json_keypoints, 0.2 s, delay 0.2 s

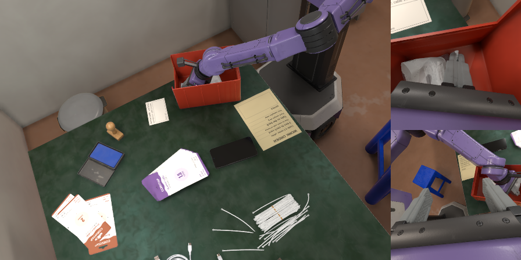R 415 -23 380, 2 77 -64, 95 -21 -22, 94. L 613 -14 23, 36 -48 -80, -80 -59 0, 2. Camera 937 733 1068, -19 -47 -86, -80 59 -14
{"right": {"points": [412.8, -115.1, 456.7, 360.8, -10.8, 393.0, 469.5, -34.4, 367.7]}, "left": {"points": [569.6, 43.5, 118.9, 604.0, -20.8, 23.0, 621.4, -7.9, 23.1]}}

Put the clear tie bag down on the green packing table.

{"right": {"points": [413.4, -115.0, 456.6, 361.3, -10.7, 392.9, 469.9, -34.3, 367.5]}, "left": {"points": [571.0, 44.2, 128.2, 605.7, -19.4, 32.0, 622.0, -7.3, 32.0]}}
